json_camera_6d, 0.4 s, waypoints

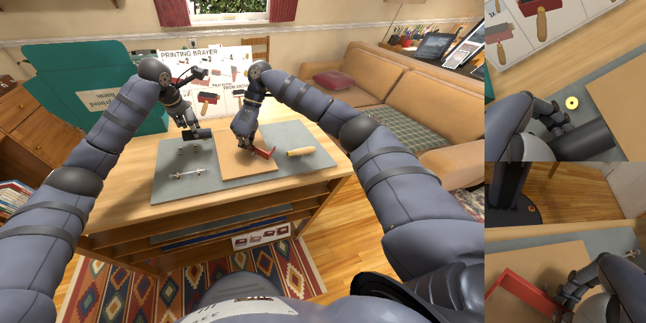R 26 -64 583, 10 54 83, -56 72 -40, 0, tips 15 40 123, 24 55 125, 7 55 124, -10 42 56, -22 42 51. L -164 -101 579, 29 83 49, 22 44 -87, 32, tips 15 -24 124, 24 -71 125, 7 -71 125, -10 -43 56, -22 -42 51. Head -8 49. Camera 468, 0 -67 -75
{"right": {"position": [0.026, -0.064, 0.583], "rotation": [0.822, 0.425, -0.379, -0.560, 0.725, -0.402], "gripper": 0.000, "thumb": [0.015, 0.040, 0.123], "index": [0.024, 0.055, 0.125], "middle": [0.007, 0.055, 0.124], "ring": [-0.010, 0.042, 0.056], "little": [-0.022, 0.042, 0.051]}, "left": {"position": [-0.164, -0.101, 0.579], "rotation": [0.932, -0.358, 0.059, 0.223, 0.437, -0.871], "gripper": 0.032, "thumb": [0.015, -0.024, 0.124], "index": [0.024, -0.071, 0.125], "middle": [0.007, -0.071, 0.125], "ring": [-0.010, -0.043, 0.056], "little": [-0.022, -0.042, 0.051]}, "head": [-0.144, 0.850]}

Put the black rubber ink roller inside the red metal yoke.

{"right": {"position": [0.033, -0.057, 0.575], "rotation": [0.989, 0.108, -0.100, -0.144, 0.847, -0.512], "gripper": 0.000, "thumb": [0.019, 0.070, 0.108], "index": [0.020, 0.039, 0.118], "middle": [0.005, 0.043, 0.118], "ring": [-0.011, 0.043, 0.056], "little": [-0.022, 0.042, 0.051]}, "left": {"position": [-0.164, -0.101, 0.578], "rotation": [0.932, -0.358, 0.058, 0.222, 0.437, -0.871], "gripper": 0.017, "thumb": [0.017, -0.051, 0.115], "index": [0.022, -0.057, 0.121], "middle": [0.006, -0.057, 0.120], "ring": [-0.010, -0.042, 0.056], "little": [-0.022, -0.042, 0.051]}, "head": [-0.145, 0.850]}
